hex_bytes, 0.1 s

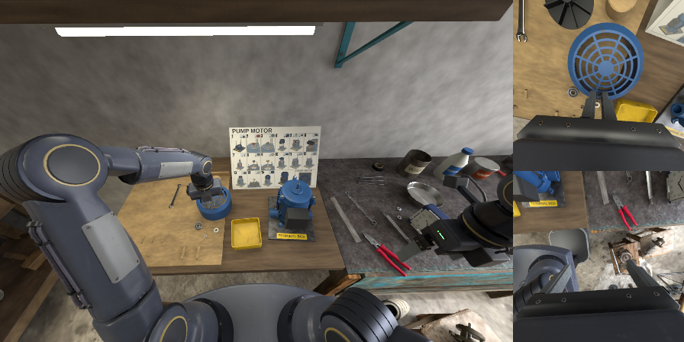R 373 404 133, 0 100 0, 100 0 3, 104. L -184 608 396, 0 100 0, 97 0 24, 10. Base. Camera 1575, 0 73 69, 100 0 0

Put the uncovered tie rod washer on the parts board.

8008008008008008000E080F6E57C27E97F8896F34800800800
